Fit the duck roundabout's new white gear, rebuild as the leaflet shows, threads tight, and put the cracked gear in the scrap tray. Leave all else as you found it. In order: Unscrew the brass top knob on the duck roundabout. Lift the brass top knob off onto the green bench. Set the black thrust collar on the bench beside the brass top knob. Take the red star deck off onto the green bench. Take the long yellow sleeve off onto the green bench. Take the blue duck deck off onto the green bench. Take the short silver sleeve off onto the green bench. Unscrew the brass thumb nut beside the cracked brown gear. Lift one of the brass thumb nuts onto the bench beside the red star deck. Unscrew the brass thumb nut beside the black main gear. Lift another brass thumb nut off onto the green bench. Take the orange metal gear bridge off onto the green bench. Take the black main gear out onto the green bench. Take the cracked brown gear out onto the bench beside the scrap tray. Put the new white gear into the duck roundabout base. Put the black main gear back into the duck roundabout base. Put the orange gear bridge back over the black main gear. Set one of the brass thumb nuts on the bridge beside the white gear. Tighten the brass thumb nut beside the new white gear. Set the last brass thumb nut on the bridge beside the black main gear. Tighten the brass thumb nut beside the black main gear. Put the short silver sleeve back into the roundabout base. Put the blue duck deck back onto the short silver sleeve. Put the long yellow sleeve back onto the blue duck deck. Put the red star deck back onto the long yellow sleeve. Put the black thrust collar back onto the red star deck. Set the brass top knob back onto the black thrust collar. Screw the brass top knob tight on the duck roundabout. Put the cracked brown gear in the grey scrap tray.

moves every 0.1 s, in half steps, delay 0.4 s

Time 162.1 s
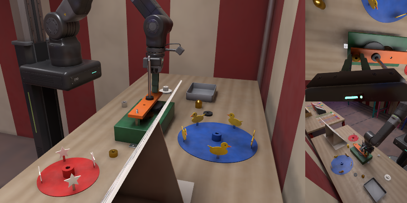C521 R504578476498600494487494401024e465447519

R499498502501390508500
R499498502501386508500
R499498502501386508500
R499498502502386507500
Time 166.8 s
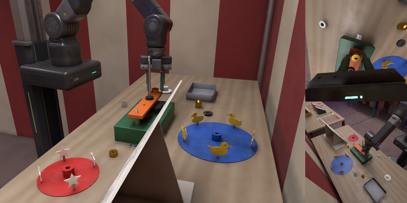C521 R504578476498600493599501486038e465447519

R497498500498612493500
R499498502498612493500
R499498502498606493500
R499498502499568494500
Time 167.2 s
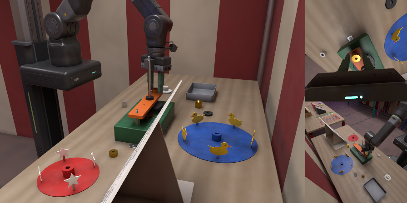C521 R504578476498600493555495417038e465447519

hold
R497500500498504499500
R499500502498500499462
R499498502
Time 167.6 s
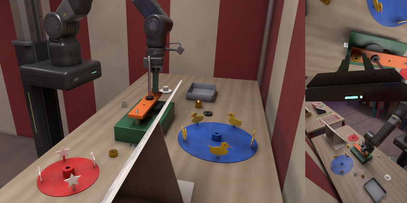C521 R504578476498600494489493401038e465447519

hold
hold
hold
hold
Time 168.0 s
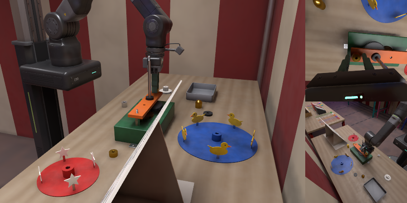C521 R504578476498600493487493401038e464446519

R499500502499494502500
R499498502500458503500
R499498502502420507500
R499498502502400507500
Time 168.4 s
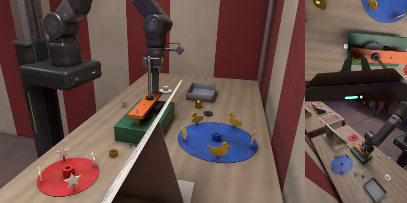C521 R504578476498600493487493401025e464446519

R499498502502396507500
R499498502502398507500
R499498502502398507500
R499498502502396507500
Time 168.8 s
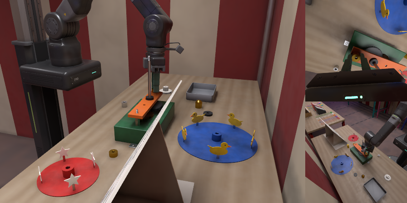C521 R504578476498600493535495407025e465447519

R499498502502396507500
R499498502501398508500
R500498500501398508500
R500498500501396508500
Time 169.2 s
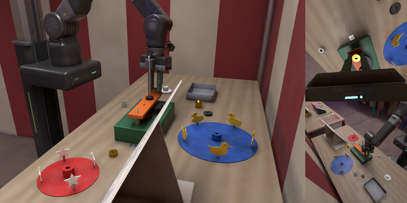C521 R504578476498600493590499457025e464446519

R500496500501396508500
R500496500501396508500
R500496500501398508500
R500496500498398509500
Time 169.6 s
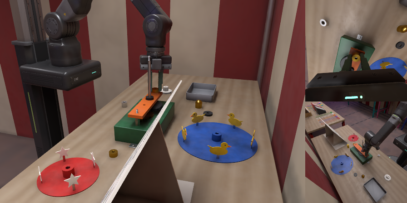C521 R504578476499600494595503530024e464446519

R500496500497396508500
R500496500500396507500
R499496502502398507500
R499498502502398507500
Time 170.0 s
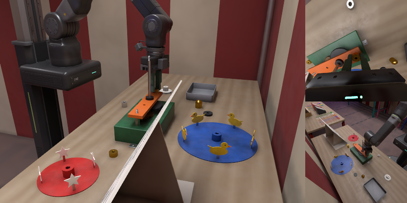C521 R504578476498600495548506587024e464446519

R499498502501396506500
R499498502502396507500
R499498502502404507500
R499498502502440504500
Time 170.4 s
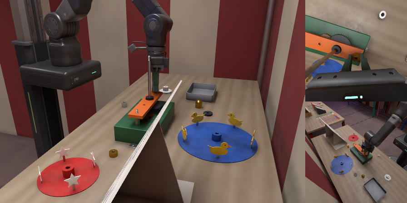C521 R504578476498600493475506597024e464446519

R499498502500478500500
hold
hold
R499488502
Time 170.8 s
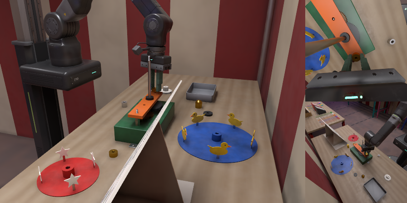C521 R504578476498600494422502562024e464446519

R499478502
R499474502
R499476502
hold
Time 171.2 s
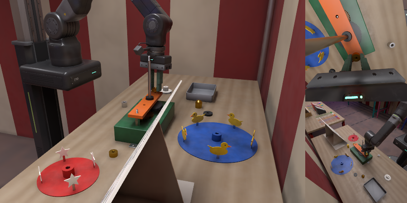C521 R504577476498600493421503561024e464446520

R497494500
hold
hold
hold
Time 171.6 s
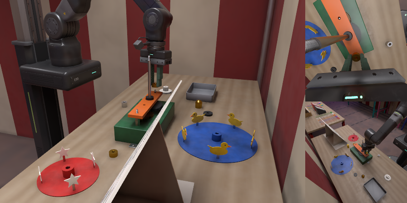C521 R504572476498600493421503561024e461443521

hold
R524498505499508502500
R550500513498516503500
R573514522499524502500
R581532528501532498500
R578550533506536495500
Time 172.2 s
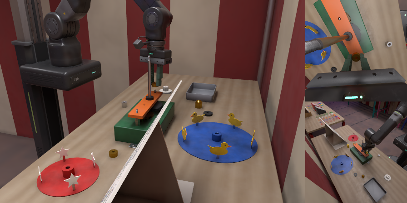C521 R504572476498600493422503562024e462444521

R567564537509538492500
R555574540506538492500
R540580540505536494500
R525574531504524495500
